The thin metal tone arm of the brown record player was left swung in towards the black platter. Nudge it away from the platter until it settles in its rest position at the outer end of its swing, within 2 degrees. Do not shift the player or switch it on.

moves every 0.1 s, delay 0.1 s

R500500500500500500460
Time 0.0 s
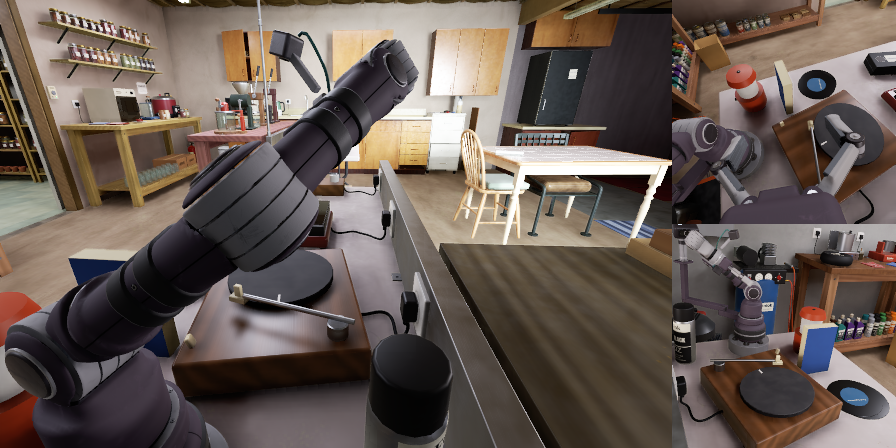C522 R474524340422557525521487597092e488516291

R499502503499501499460
R497505508498502499460
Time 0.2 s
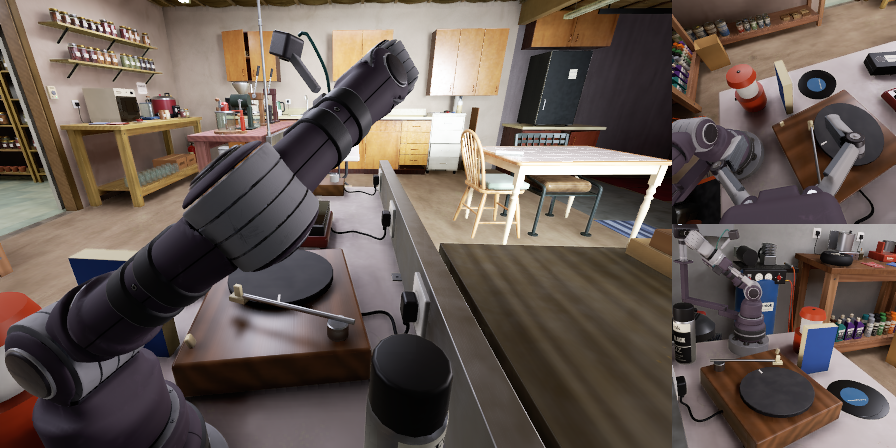C522 R474524340422557525521487597091e488516291

R494512518496505497460
R491520529494508495460
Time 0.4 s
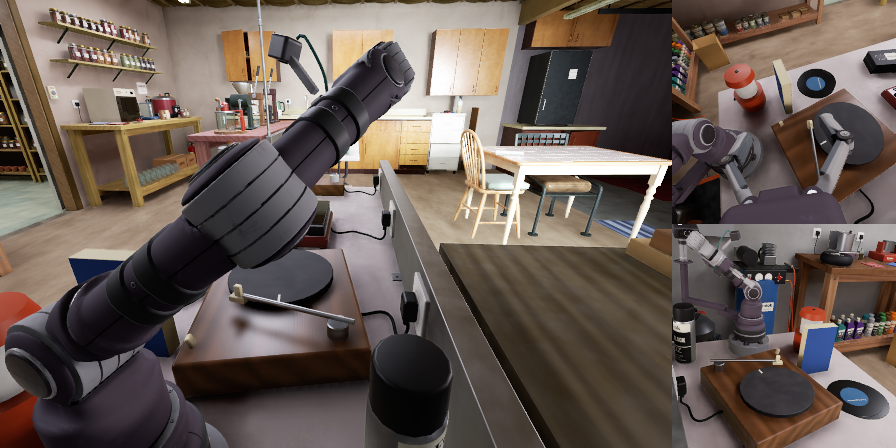C522 R474525342423559525523489597074e488516292

R487528539492512493460
R485534546490515492460
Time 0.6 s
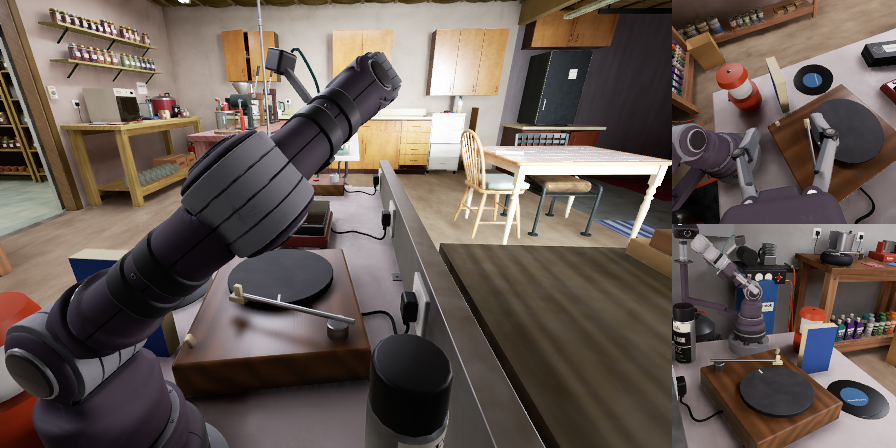C522 R472529348427563527528492596055e487514294

R484539550490517491460
R484543551490519491460
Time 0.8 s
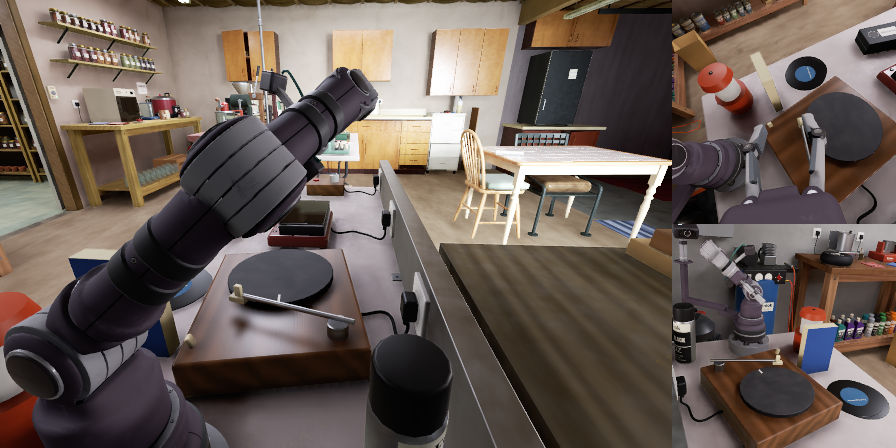C522 R469535356432567529536496593037e485513298

R484546549491519491463
R484549546492520491500
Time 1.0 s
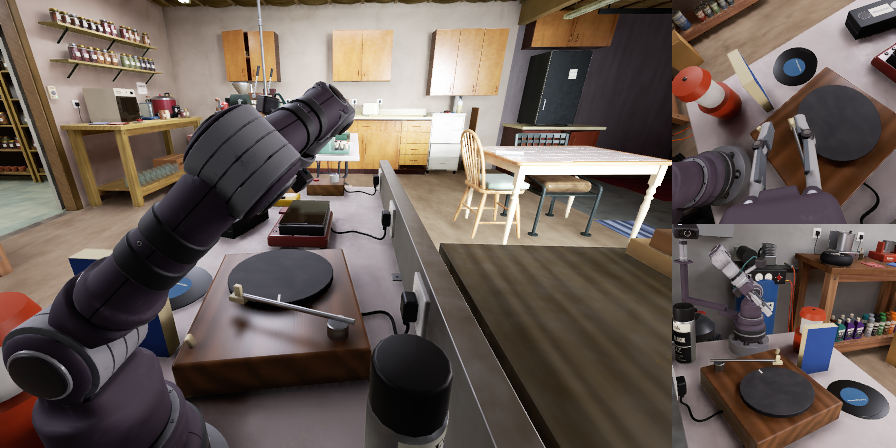C522 R466543364438572532545499589019e484512303

R486552541493520491500
R487555535494520491500
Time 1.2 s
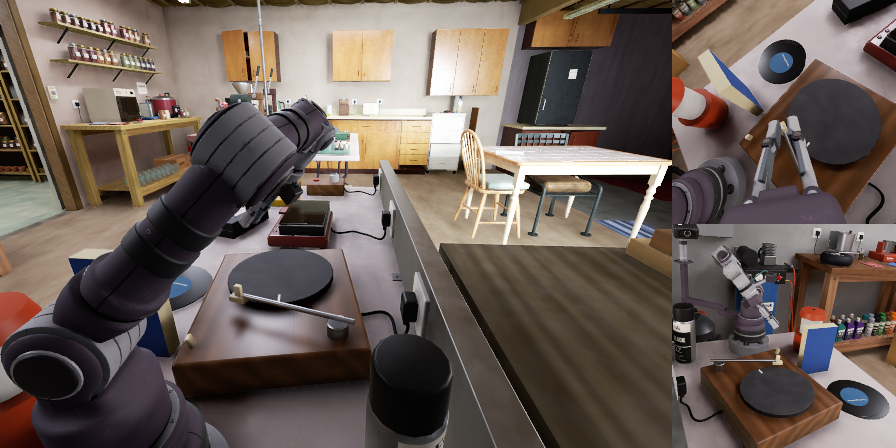C522 R464551371446576535555501584001e483512308

R490553526495518493500
R493548517496516494500
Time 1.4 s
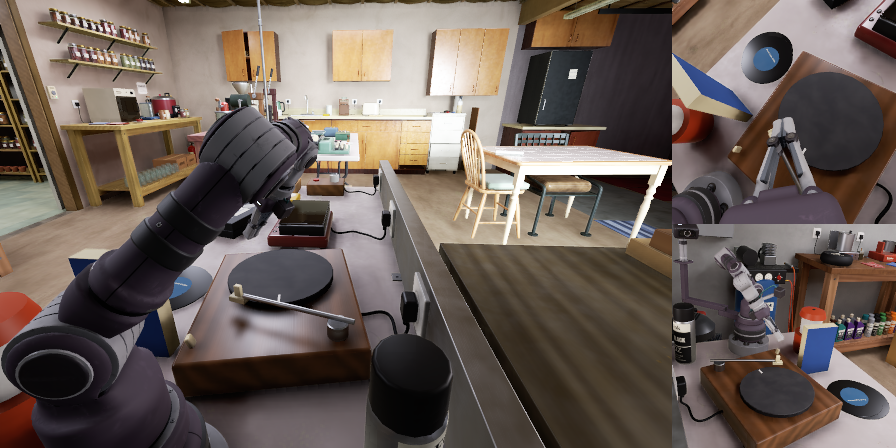C522 R462560376453580537563501578000e483513312

R495538509497513495500
R497527503498509496500
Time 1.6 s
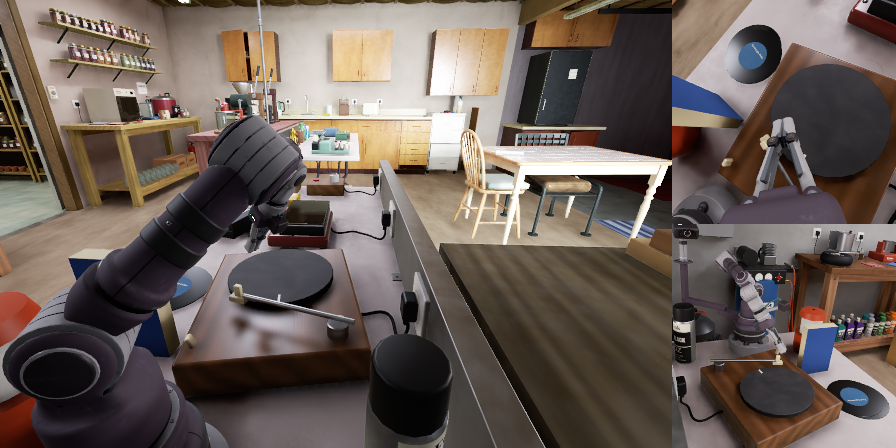C522 R461567378458582539569501572000e483515314

R499516500499505498500
R500508500
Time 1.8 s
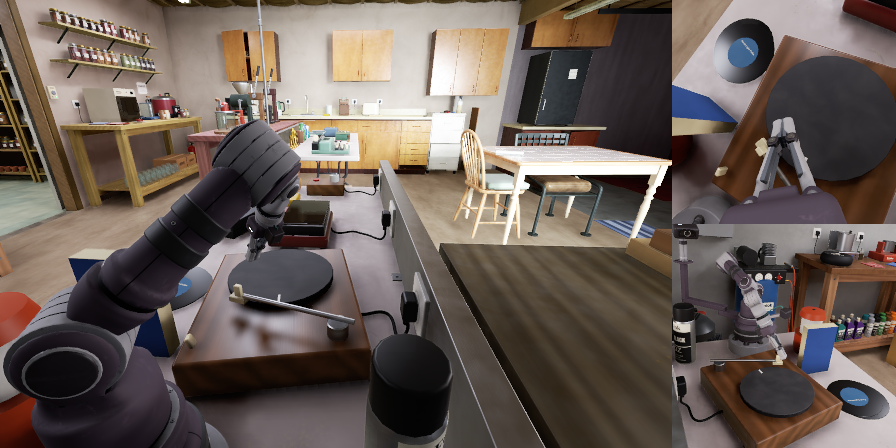C522 R461570378461583540572500569000e483515315

R500503500
hold
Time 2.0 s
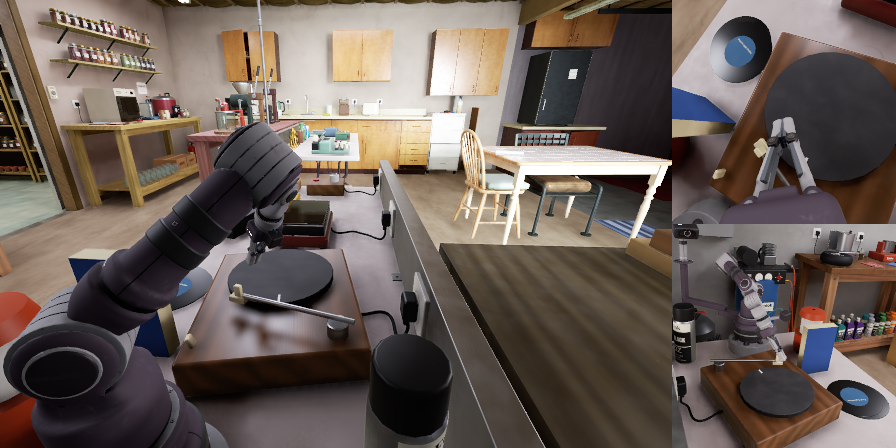C522 R461571378461583540572500569000e483516315

hold
R500501500
R499504498
R498509496
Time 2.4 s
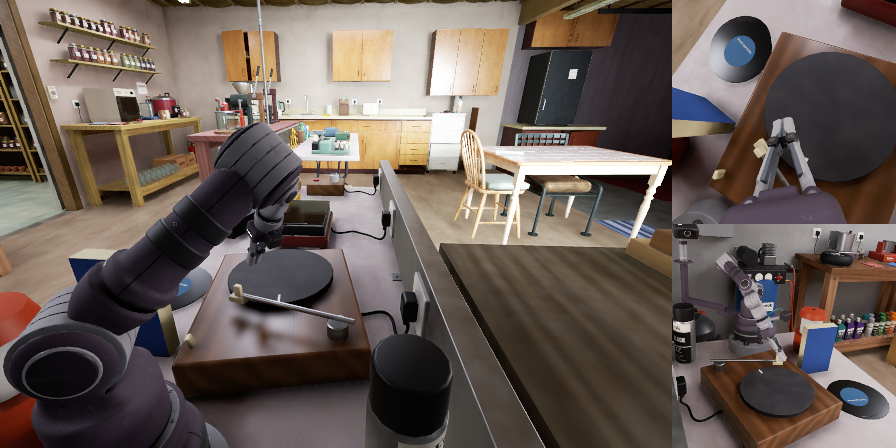C522 R461571378461583540572500569000e483516315

R496515488
R494519481
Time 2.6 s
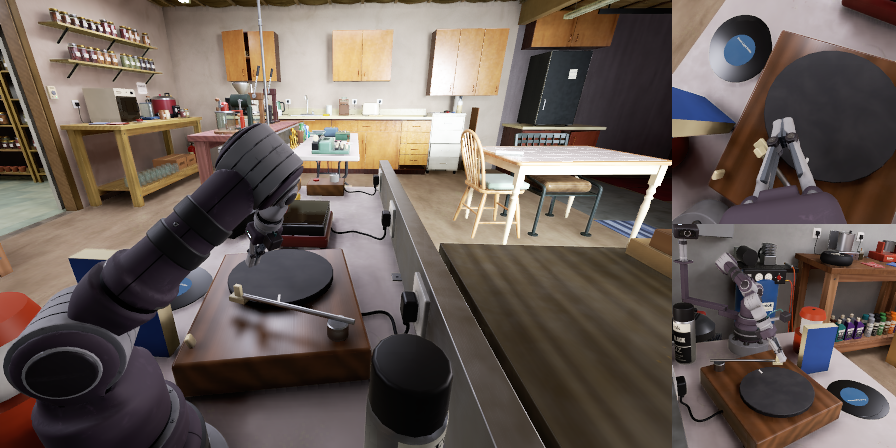C522 R460572378461583540572500569000e483516315

R492515476
R491509475500499500500
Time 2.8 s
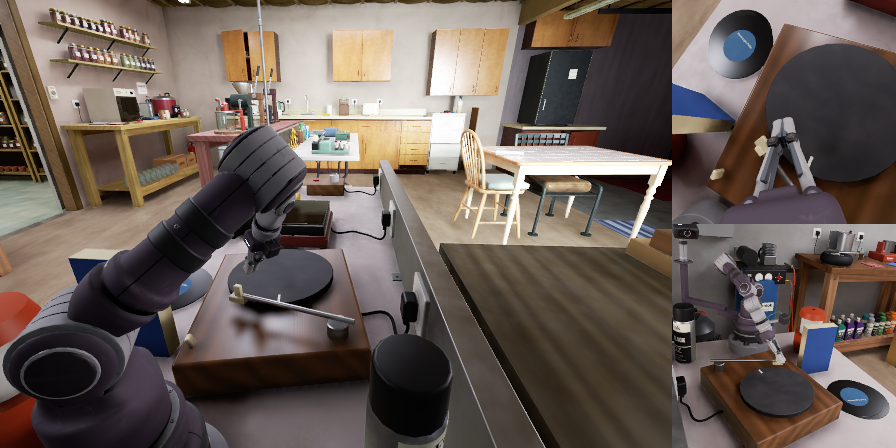C522 R459576374461583540572500569000e485516312

R491504474500496500500
R490501472500493500500
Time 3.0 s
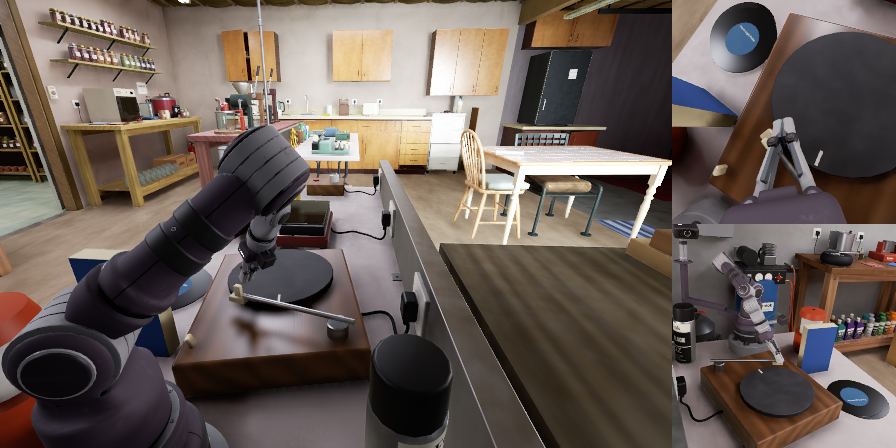C522 R458577370461583540572500569000e485515310

R491500470500491500500
R491500468500490500500
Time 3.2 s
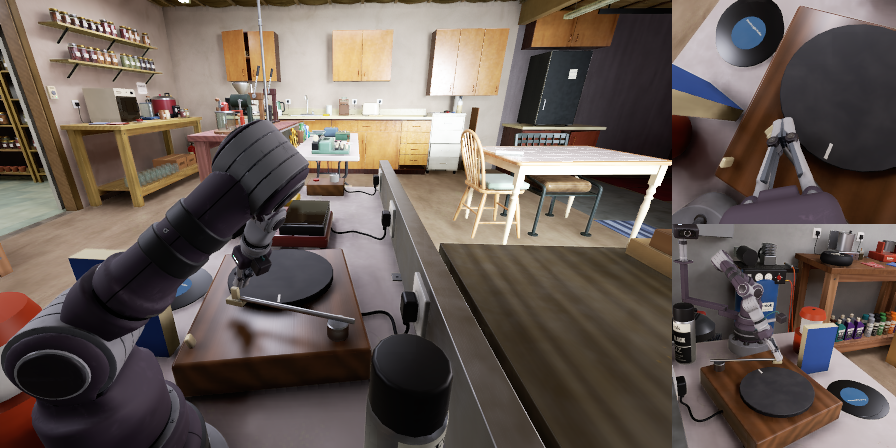C522 R456578365460583539569500572000e485514307

R493500468499490500500
R495500468499490500500
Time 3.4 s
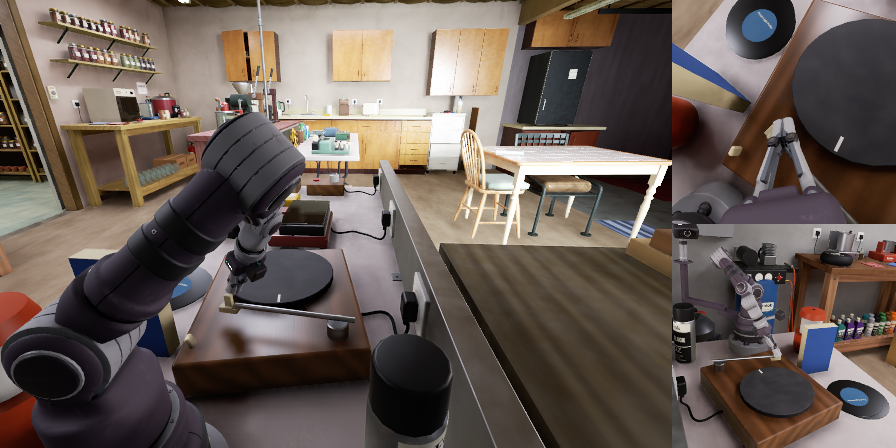C522 R455578360458583537565499576000e484512303

R497500472500491500500
R498501477500492500500
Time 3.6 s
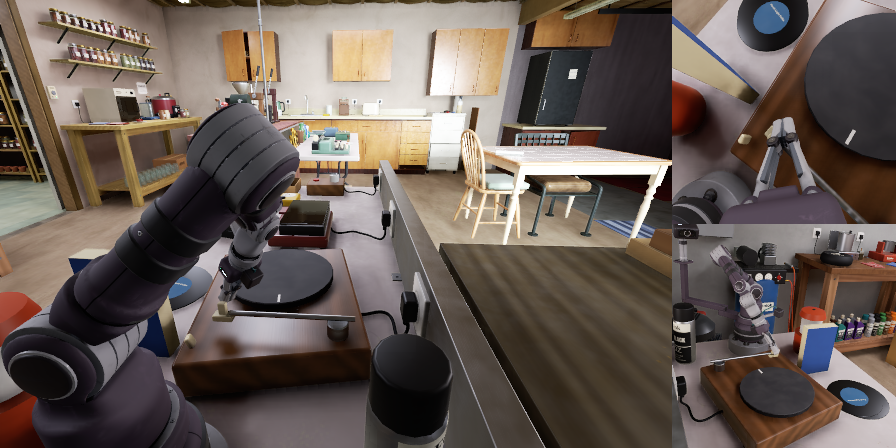C522 R454578355456583534561500579000e484511300

R499500484
R500500489499496500500
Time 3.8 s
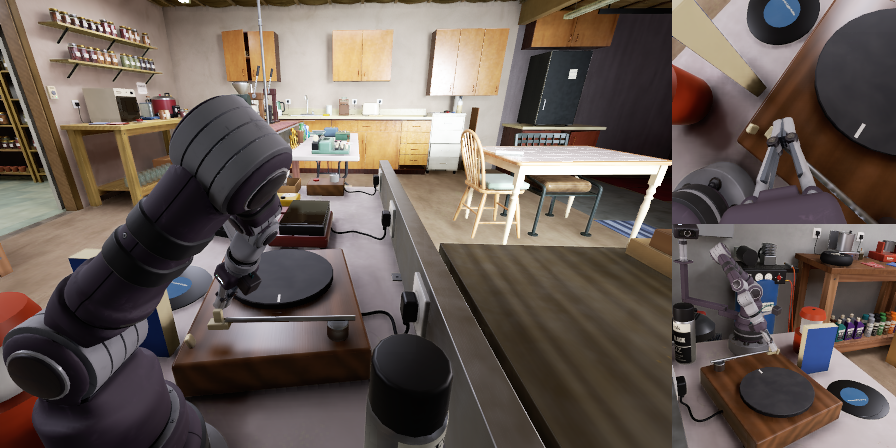C522 R454578352455583533558499581000e483511299

hold
R500500497
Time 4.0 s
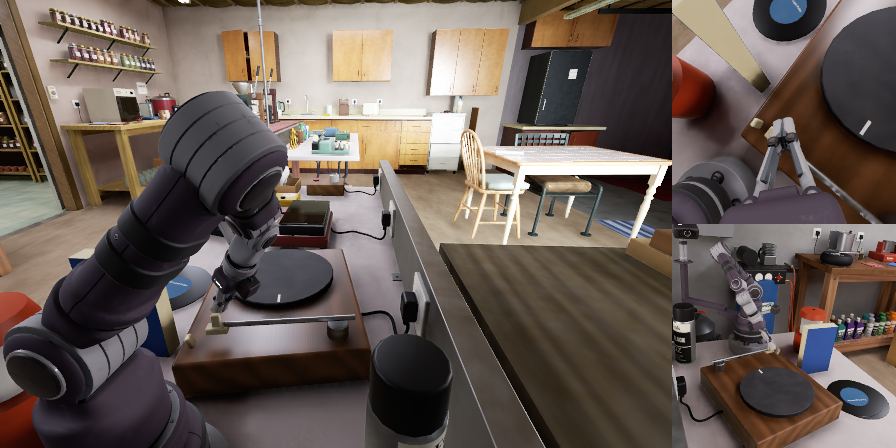C522 R454578350454583531556500583000e483510297

hold
hold
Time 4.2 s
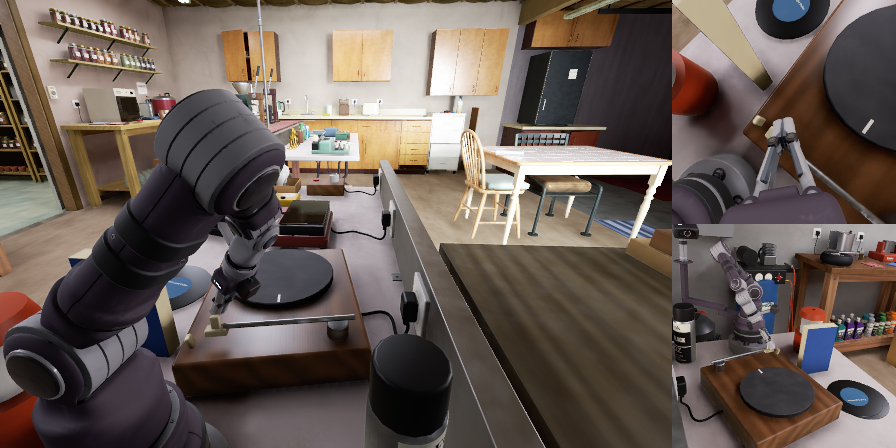C522 R454578349454583531555500583000e483510297

hold
R500495504
R499487509
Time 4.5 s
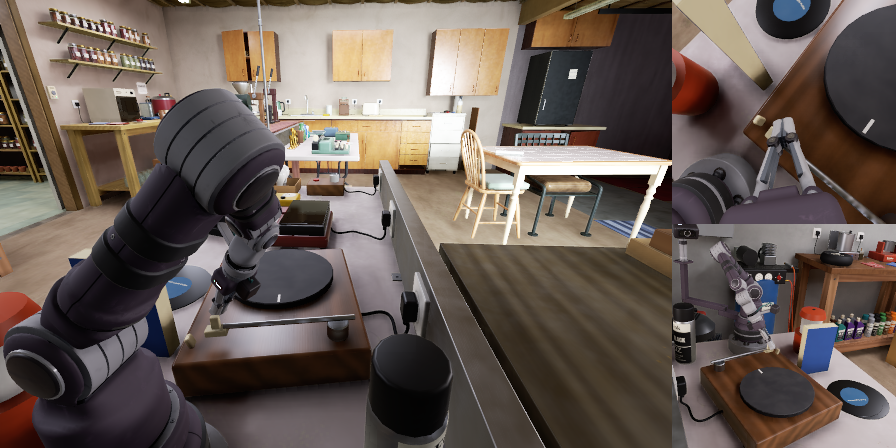C522 R454578349454583531555500583000e483510297

R499473514
R498461517500500500540
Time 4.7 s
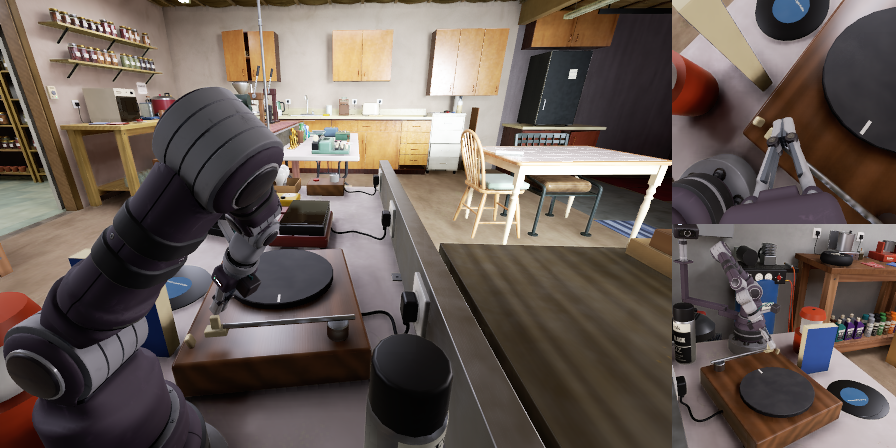C522 R454575351454583531555500583000e481509297

R498455515500500500540
R498455513501500501540
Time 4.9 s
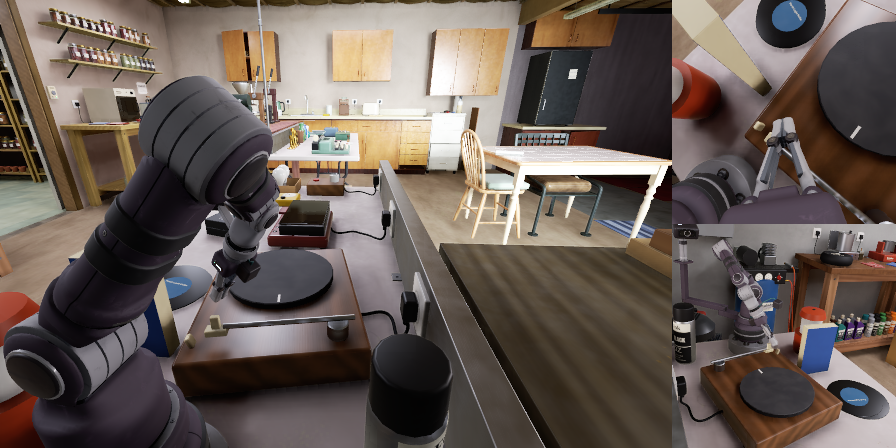C522 R453571353454583530555500583000e480508297

R498464509501500501540
R499474506500500501540
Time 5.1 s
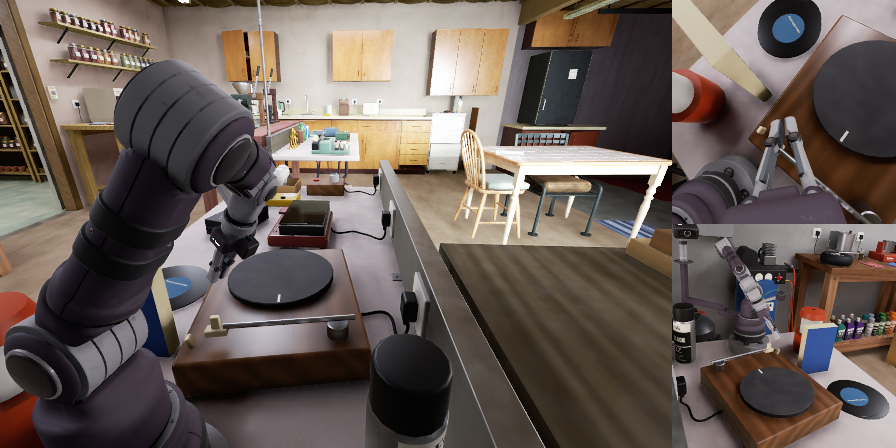C522 R453561356454583531555500583012e477506296

R499485503500500500540
R500493501500500500540
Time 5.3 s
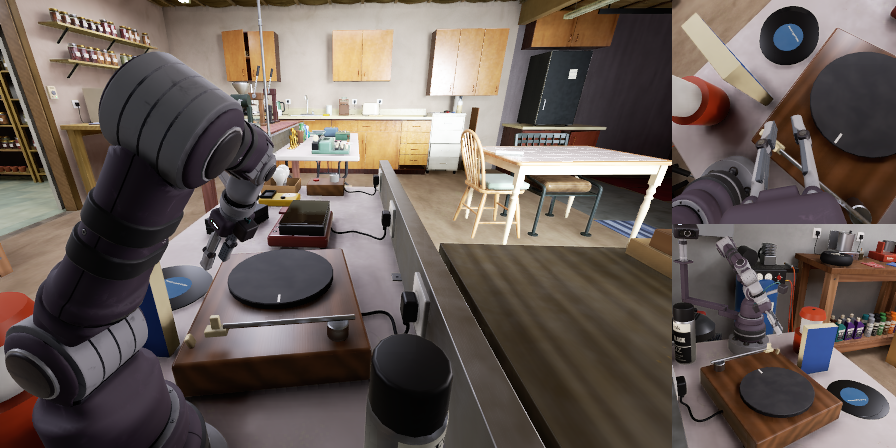C522 R453558356453583531555500583025e477506296

R500498500500500500540
R500500500500500500540
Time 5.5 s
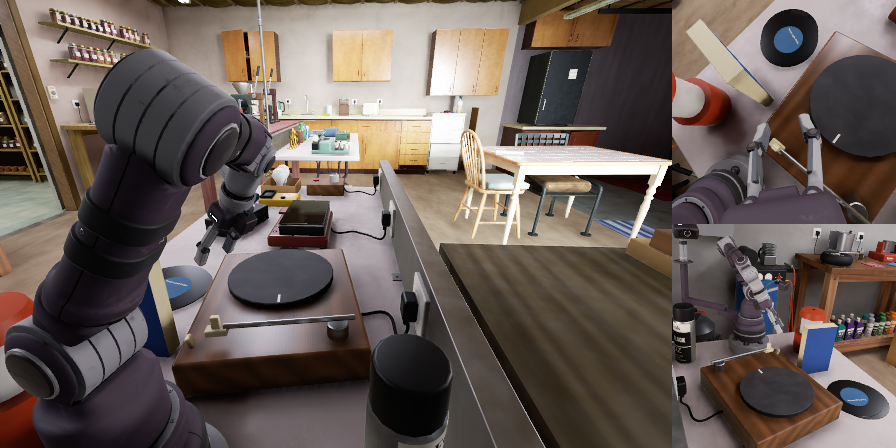C522 R453556357453583531555500583047e477505296

R500500500500500500540
hold
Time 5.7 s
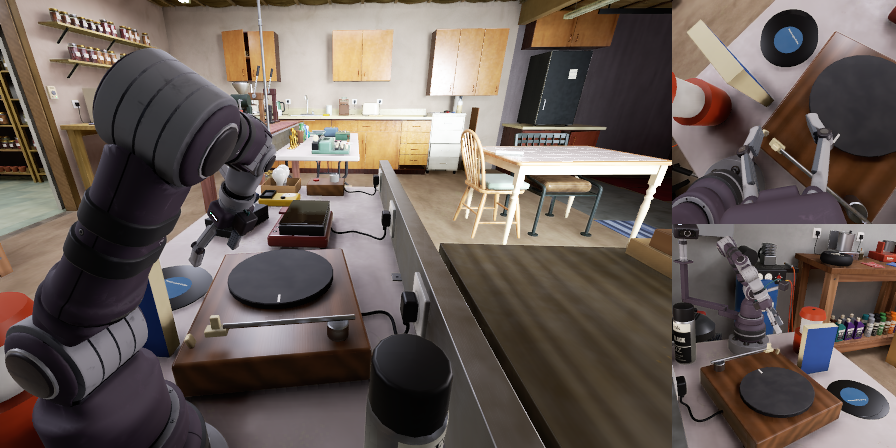C522 R453556357453583531555500583065e477505296

hold
hold
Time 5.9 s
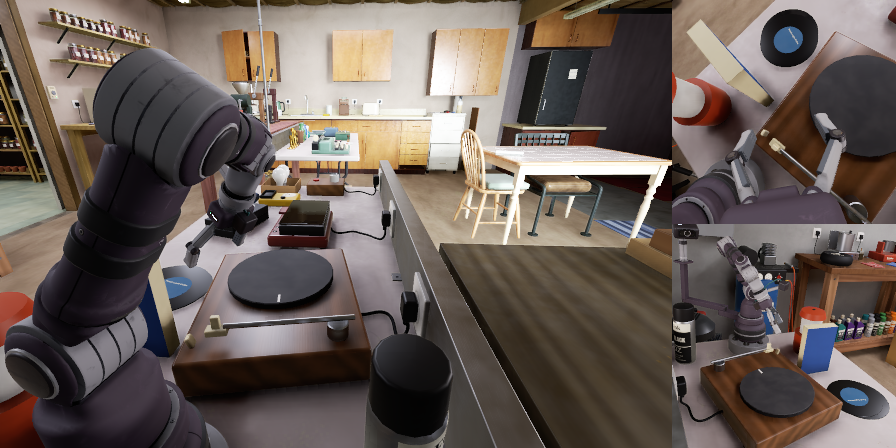C522 R453556357453583531555500583082e477505296

hold
hold
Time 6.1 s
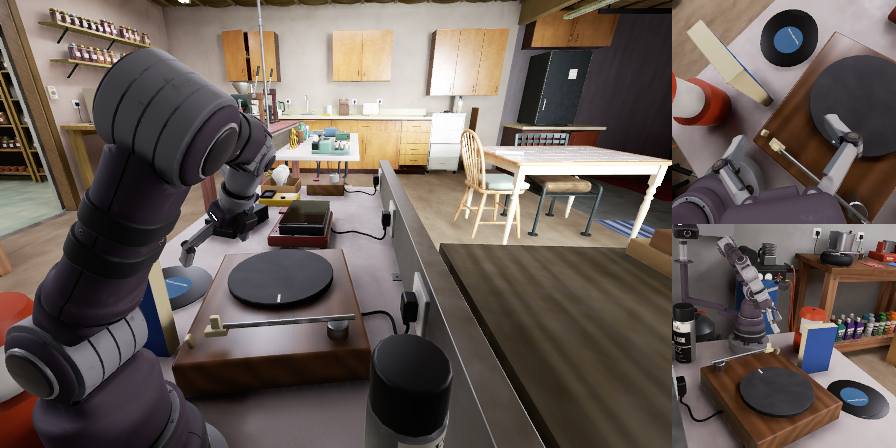C522 R453556357453583531555500583091e477505296

hold
hold
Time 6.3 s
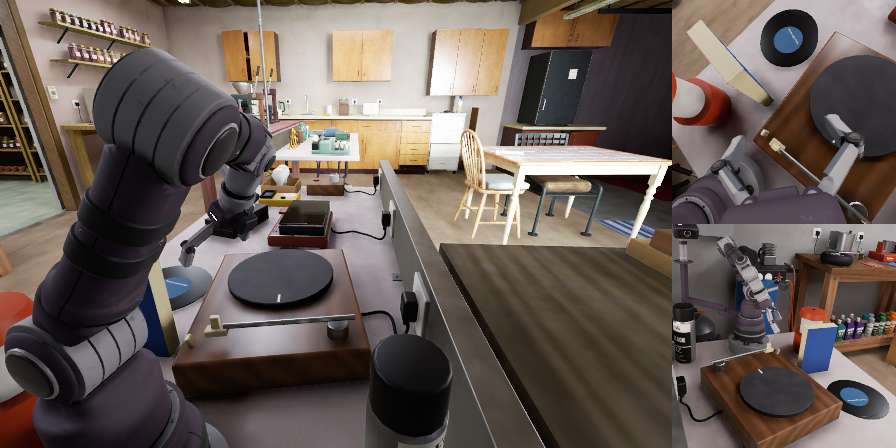C522 R453556357453583531555500583091e477505296

hold
hold
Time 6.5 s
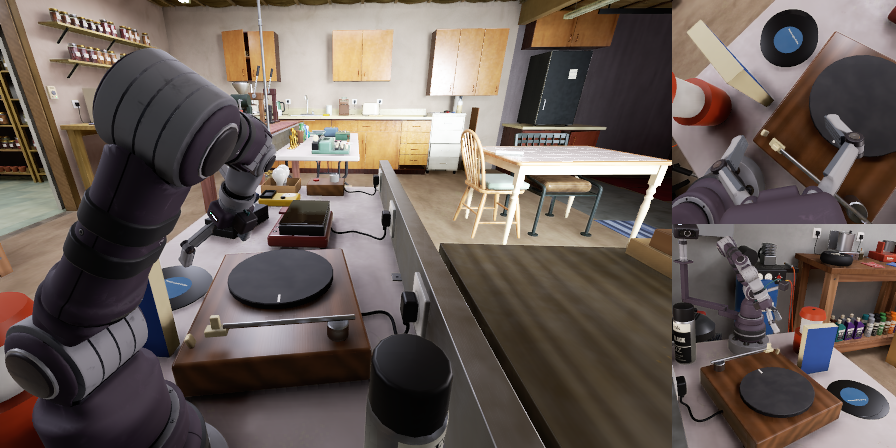C522 R453556357453583531555500583091e477505296

hold
hold
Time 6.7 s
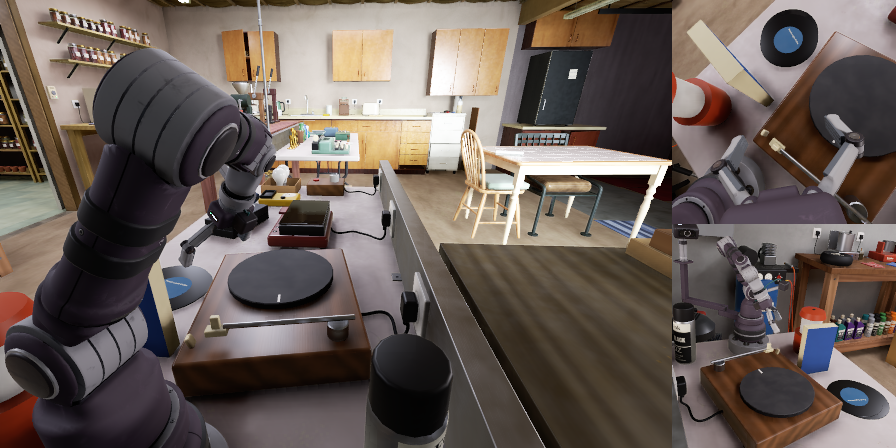C522 R453556357453583531555500583091e477505296

hold
hold
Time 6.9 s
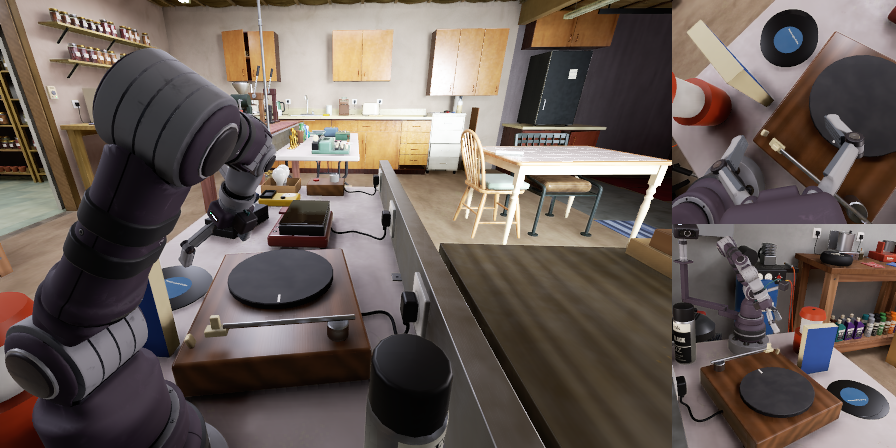C522 R453556357453583531555500583091e477505296

done
